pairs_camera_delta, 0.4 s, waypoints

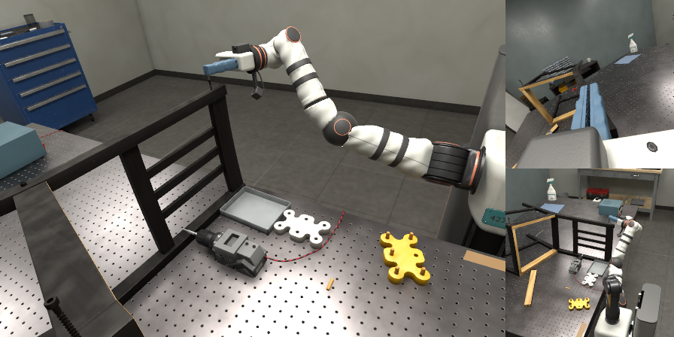R -104 -241 813, -81 35 -47, -57 -28 77, 3. Camera 627, -10 -82 -56

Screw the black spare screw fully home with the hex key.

position x=+0 y=+1 z=+0 rotation rx=+1.9 ry=+2.4 rz=-1.1 grip=-3
